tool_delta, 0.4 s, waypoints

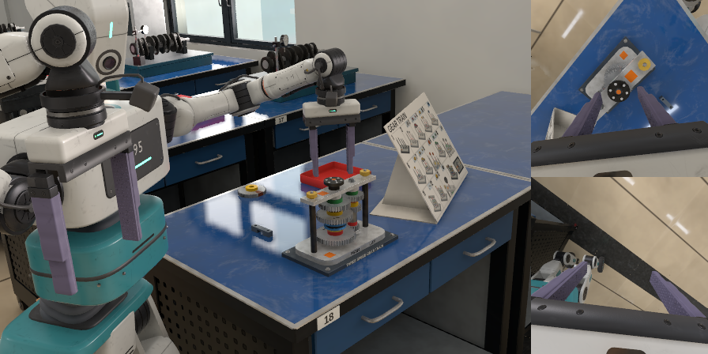R -219 333 675, 0 100 0, -34 0 -94, 128. L 132 512 1430, 0 100 0, -100 0 -8, 72. Base. Camera 731, -2 34 94, 100 6 0

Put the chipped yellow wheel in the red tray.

R499500501 L436527497502510455487 B499500500
